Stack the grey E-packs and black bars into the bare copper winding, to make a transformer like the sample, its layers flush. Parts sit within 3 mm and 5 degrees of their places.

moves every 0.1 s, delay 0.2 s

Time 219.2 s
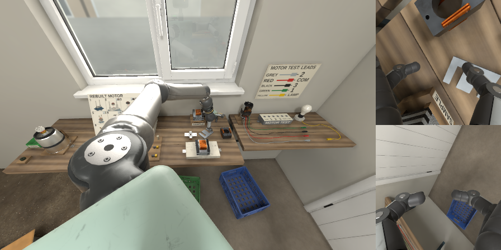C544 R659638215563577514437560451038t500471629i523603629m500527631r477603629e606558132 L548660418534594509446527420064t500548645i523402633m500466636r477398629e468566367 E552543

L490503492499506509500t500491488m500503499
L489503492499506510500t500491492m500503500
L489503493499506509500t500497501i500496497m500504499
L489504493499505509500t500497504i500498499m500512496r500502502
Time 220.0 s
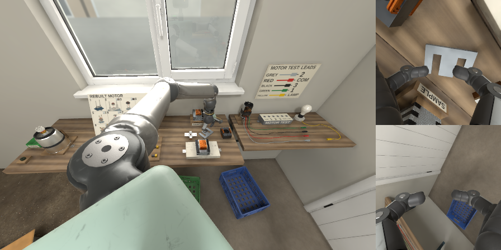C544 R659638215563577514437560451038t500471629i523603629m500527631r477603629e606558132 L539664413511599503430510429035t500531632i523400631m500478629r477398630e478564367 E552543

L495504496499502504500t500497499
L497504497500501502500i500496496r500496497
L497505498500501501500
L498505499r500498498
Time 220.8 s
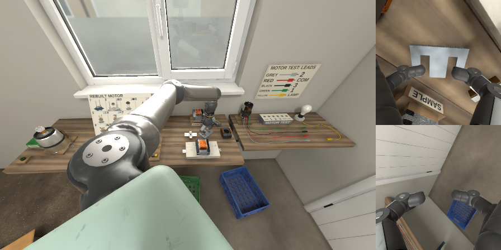C544 R659638215563577514437560451038t500471629i523603629m500527631r477603629e606558132 L535668411500600500425500434038t500529629i523400631m500473630r477397629e484566366 E552543

L499500500
L498503500499499502500
L499507500498499503500
L500509500
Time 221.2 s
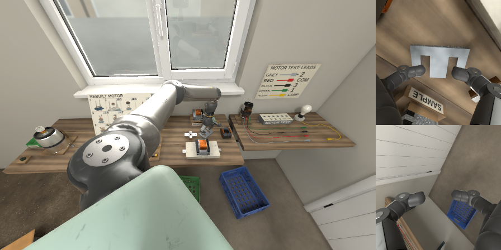C544 R659638215563577514437560451038t500471629i523603629m500527631r477603629e606558132 L535668411500600500425500434038t500529629i523397629m500473630r477397629e484566366 E552543

L500509499
L498506499
hold
hold
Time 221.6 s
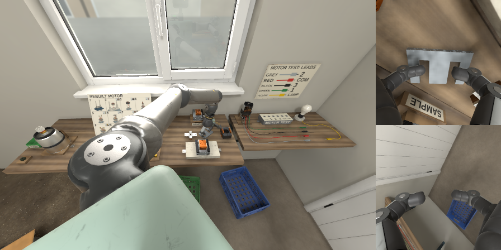C544 R659638215563577514437560451038t500471629i523603629m500527631r477603629e606558132 L535672411498600498425497434038t500529629i523398629m500473630r477397629e489569364 E552543

hold
hold
L499501499
L499502499t500498500m500501500
Lt500499500m500502500
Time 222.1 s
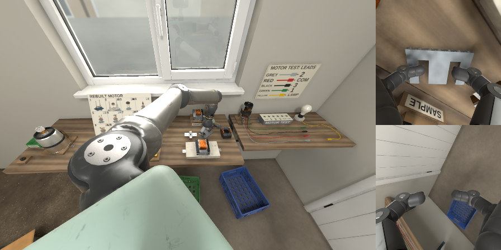C544 R659638215563577514437560451038t500471629i523603629m500527631r477603629e606558132 L535673411498600498425497434038t500529629i523398629m500473630r477397629e489569364 E552543

Lt500494498i500503503m500508497r500504503
Lt500490496i500506505m500516494r500506505
L499501499t500487495i500506505m500519492r500506505
L499501499t500490497i500506505m500513495r500506505
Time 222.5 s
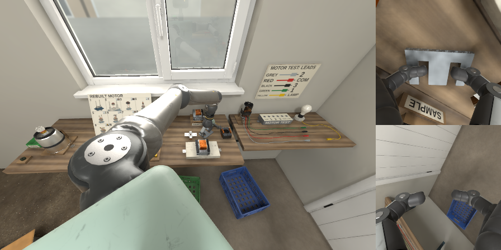C544 R659638215563577514437560451038t500471629i523603629m500527631r477603629e606558132 L535673411498600498425497434030t500526628i523399630m500478628r477399631e490570364 E552543

L499502498t500501501i500496496m500501502r500496497
L499504498t500495498i500499499m500509497r500499499
L498505499t500490495i500501501m500517492r500503502
L498504499t500487494i500504503m500519490r500506505
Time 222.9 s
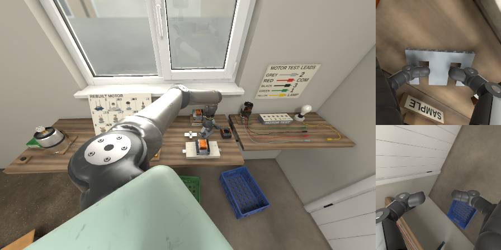C544 R659638215563577514437561451038t500471629i523603629m500527631r477603629e606558133 L535673411498600498425497433026t500524628i523402633m500480629r477401632e490570364 E552543

L498505498t500485493i500506504m500521489r500506505
Li500507505m500522489r500506505
L497505498r500507505
L497505498i500507505m500522488r500507505
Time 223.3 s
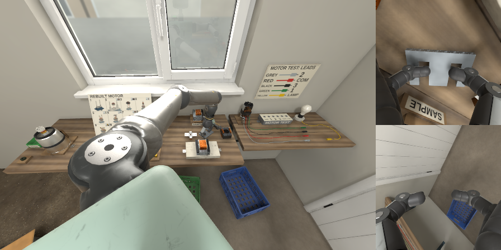C544 R659638215563577514437561451038t500471629i523603629m500527631r477603629e606558133 L536674412499600499425499433026t500524628i523404635m500481629r477404635e490570364 E552543

hold
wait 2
L498493499
L496486497
L495481497i500507504r500505503
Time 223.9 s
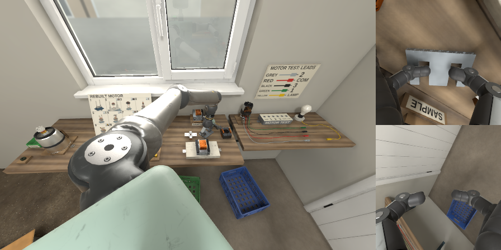C544 R659638215563577514437560451038t500471629i523603629m500527631r477603629e606558133 L536673412499600500425499433026t500524628i523406636m500481629r477405636e489570365 E552543

L493477496500503501500i500506504r500504502
L489474494503511499500i500506503r500504502
L485475492506519498500i500505503r500505503
L480475491507525498500r500505503
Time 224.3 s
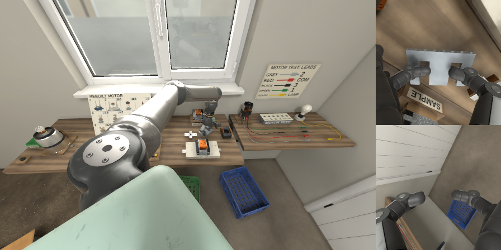C544 R659638215563577514437560451038t500471629i523603629m500527631r477603629e606558132 L534667410498600499424497435025t500524629i523413641m500481630r477412640e485565365 E552543

L477474489507529498500i500503501
L476476487507530499500
Re502500502 L477479486507530501500e461487497
L479482485506530502500i500503501e467489495
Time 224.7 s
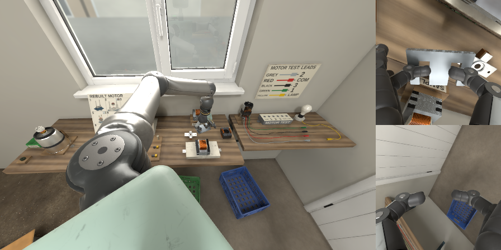C544 R659638215563576514437561451038t500471629i523603629m500527631r477603629e606558132 L526656407502600509406505466025t500524629i523418644m500481630r477417643e464558368 E552543

L481484484505530503500
L481486483504530504500
L482487482503530505500
L483489480502530505500
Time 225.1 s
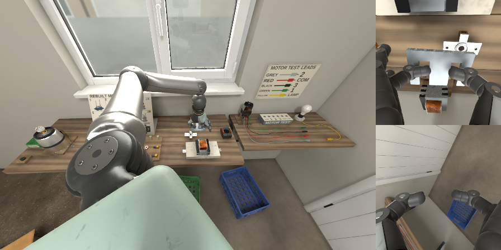C544 R659638215563577514437560451038t500471629i523603629m500527631r477603629e606558132 L517649401506598517401504512025t500524629i523422645m500481630r477418644e447553366 E552543

L485490480502530506500
L487494479500530506500
L489497478498531506500
L490501478498530506500
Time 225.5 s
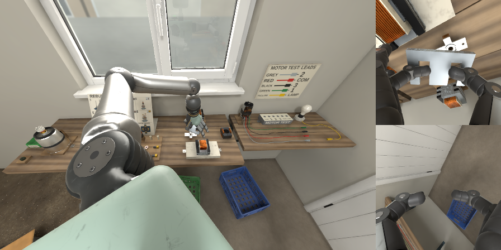C544 R659638215563576514437561451038t500471629i523603629m500527631r477603629e606558132 L510644393507598518416495555025t500524629i523422645m500481630r477418644e437553363 E552543

L490505476497530506500
L492510475495529505500e500498499
L493514475494529505500
L495515478494527504500
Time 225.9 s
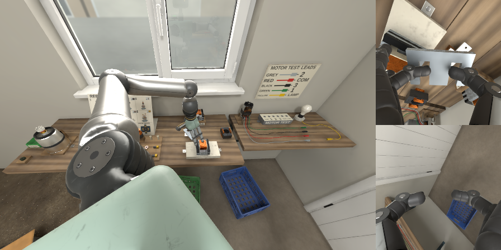C544 R659638215563577514437560451038t500471629i523603629m500527631r477603629e606558132 L506645384505599514446491583025t500524629i523422645m500481630r477418644e433555361 E552543

L495517479494524504500
L497517486496516503500
L498515492498508501500
L499508497
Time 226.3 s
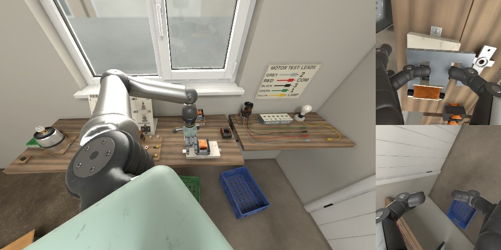C544 R659638215563577514437560451038t500471629i523603629m500527631r477603629e606558133 L503652374502600504486497599025t500524629i523422645m500481630r477418644e435555362 E552543

L499502499
hold
hold
L506501499501500501500
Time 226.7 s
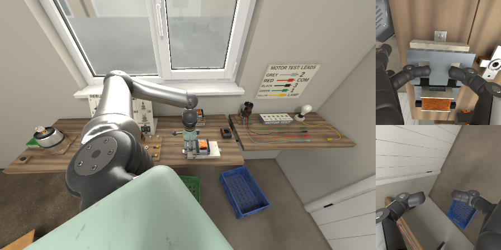C544 R659638215563577514437560451038t500471629i523603629m500527631r477603629e606558132 L503657371500600501497499600025t500524629i523422645m500481630r477418644e436556362 E552543

L512503500502500503500
L512503500
L509502499
L506501499
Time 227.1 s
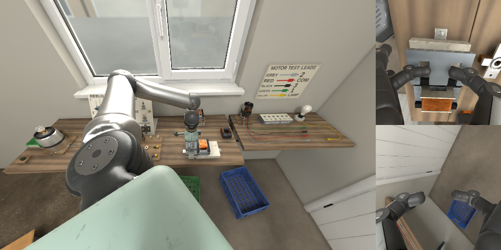C544 R659638215563576514437561451038t500471629i523603629m500527631r477603629e607558133 L505659371498600502497498600025t500524629i523422645m500481630r477418644e441556364 E552543

L506499500
L508499500500500499500
L511499500500500498500
L513499500
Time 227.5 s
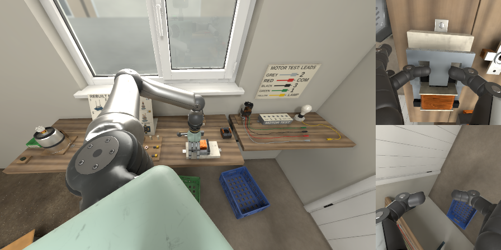C544 R659638215563576514437561451038t500471629i523603629m500527631r477603629e606558133 L509659372498600502497498600025t500524629i523422645m500481630r477418644e445555365 E552543

L512499500
L507499499
L502499499
hold
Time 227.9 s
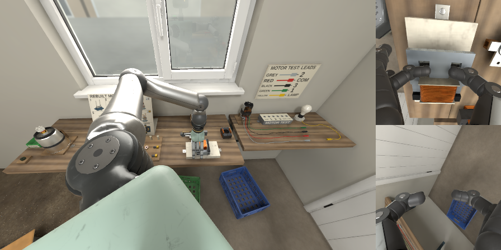C544 R659638215563577514437560451038t500471629i523603629m500527631r477603629e606558133 L514660372499600502497497600025t500524629i523422645m500481630r477418644e449555366 E552543

hold
L499500499t500492496m500512494
Lt500499500m500501500
Lt500501500m500499500
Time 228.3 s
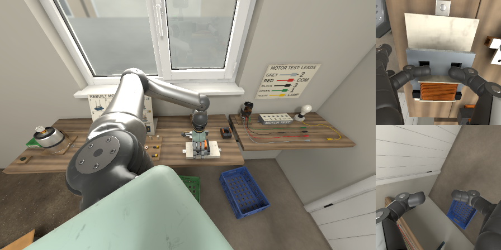C544 R659638215563577514437560451038t500471629i523603629m500527631r477603629e606558133 L515660372499600503497497600025t500524629i523422645m500481630r477418644e450555367 E552543

Lt500501500
Lt500502500m500498500
Lt500502500m500498500
Lt500503500m500496500
hold
Lm500496501
hold
L498497500t500503500i500497499m500494501r500497499
L497492500t500504500i500487493m500492501r500489493
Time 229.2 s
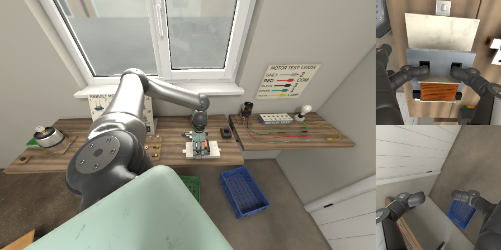C544 R659638215563577514437560451038t500471629i523603629m500527631r477603629e606558133 L515660372499600502497498600031t500527629i523422645m500478629r477418644e450555367 E552543

L489490499500499500500t500502500i500486492m500495501r500486490
L476492499498499499500t500499500i500486492m500499500r500489492
L471500500497499499500t500499500i500488492r500491493
L477511500i500490492
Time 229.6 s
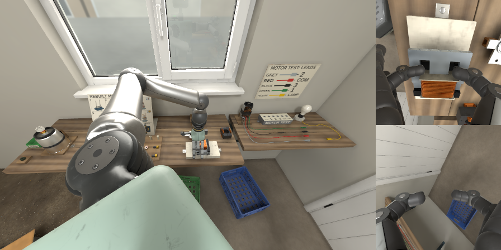C544 R659638215563577514437560451038t500471629i523603629m500527631r477603629e606558132 L513657372499600502496498600041t500530629i523413640m500472631r477411640e447555366 E552543

L490515500
L501510500r500495496
L509503499e512497503
L514500499r500496497e517496505
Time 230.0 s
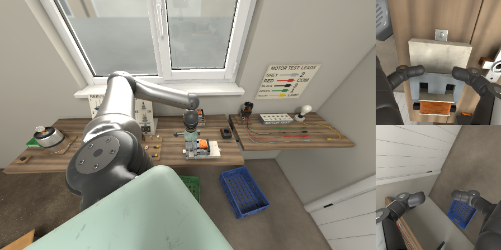C544 R659638215563576514438561451038t500471629i523603629m500527631r477603629e607558133 L504660372500600499495501600039t500529629i523402634m500472630r477406636e439557364 E552543

L515499500r500496497e518497505
L512499500i500496497r500496497
L508499500t500499500r500496496
Lr500496496
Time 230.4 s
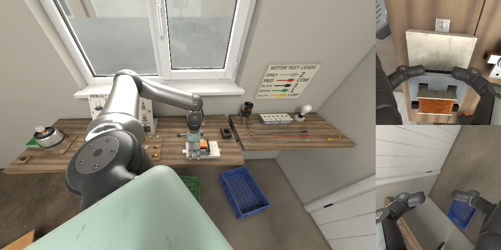C544 R659638215563577514437560451038t500471629i523603629m500527631r477603629e606558133 L509662372500600499495501600039t500529629i523403634m500473630r477402634e444556365 E552543

Li500496496m500501500
hold
Li500496497
L497494499i500497498
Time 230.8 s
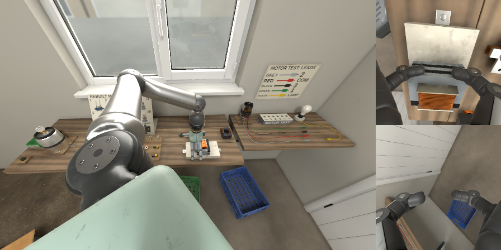C544 R659638215563577514437560451038t500471629i523603629m500527631r477603629e606558133 L511662372500600499496500600038t500529629i523400632m500473630r477398630e446556366 E552543

L493486500i500496497
L495474503504499498500i500499499
L502464509511499495500
L508456514515500493500
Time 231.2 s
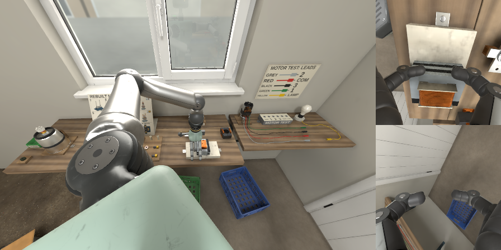C544 R659638215563577514437560451038t500471629i523603629m500527631r477603629e606558132 L510659372500600500495500600037t500528629i523398630m500473630r477397629e444555365 E552543

L511451516517499492500
L512449517519499491500
L513449518519499490500
L513449518519499490500
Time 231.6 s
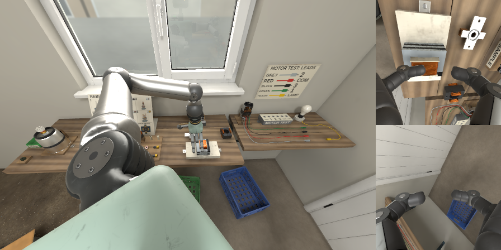C544 R659638215563576514437561451038t500471629i523603629m500527631r477603629e606558133 L513641378510598520493481598037t500528629i523398629m500473630r477397629e436553362 E552543

L512452517518499491500
L510459516517500492500
L508473512513500493500e498495498
L505485507508499495500
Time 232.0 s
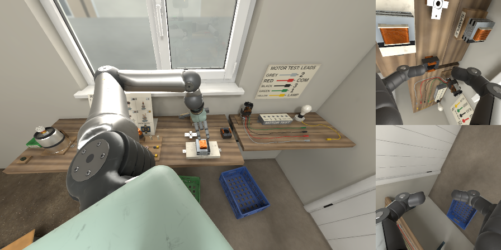C544 R659638215563577514437560451038t500471629i523603629m500527631r477603629e606558133 L520618387523586546487456589037t500528629i523398629m500473630r477397629e431551360 E552543

hold
L500499500501500500500
hold
hold
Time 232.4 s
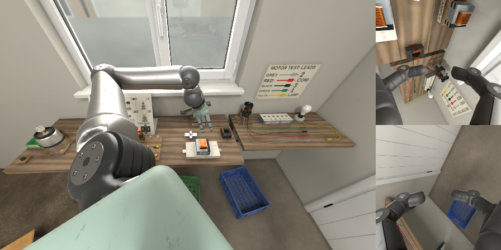C544 R659638215563577514437560451038t500471629i523603629m500527631r477603629e606558133 L522610391529577557483445582037t500528629i523398629m500473630r477397629e430550360 E552543

hold
hold
hold
hold
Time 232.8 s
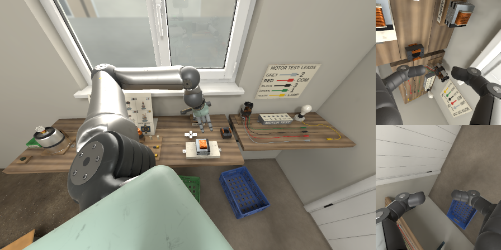C544 R659638215563577514437560451038t500471629i523603629m500527631r477603629e606558133 L522610391529577557483445582037t500528629i523398629m500473630r477397629e430549360 E552543

hold
hold
hold
hold
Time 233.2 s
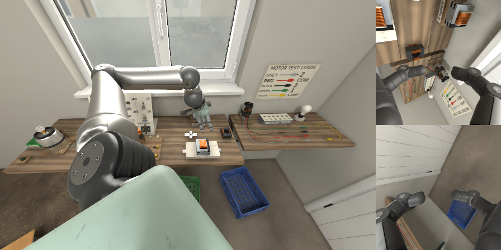C544 R659638215563577514437560451038t500471629i523603629m500527631r477603629e606558133 L522610391529577557483445582037t500528629i523398629m500473630r477397629e430549360 E552543

hold
hold
hold
hold
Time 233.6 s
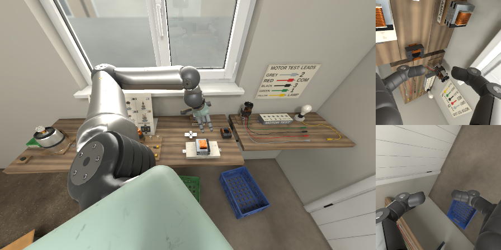C544 R659638215563577514437560451038t500471629i523603629m500527631r477603629e606558133 L522610391528577557483445582037t500528629i523398629m500473630r477397629e430550360 E552543

done
